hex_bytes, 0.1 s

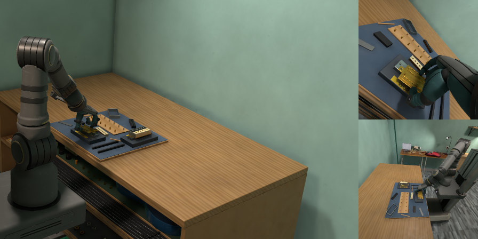R -249 801 1756, -3 100 3, 74 0 67, 21, tips 13 16 91, 14 61 92, 5 38 53. Base. Camera 843, 4 38 92, 100 -10 0

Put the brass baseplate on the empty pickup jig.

8358417E17FA8CB7FFED8800800800800800800800800800800800800
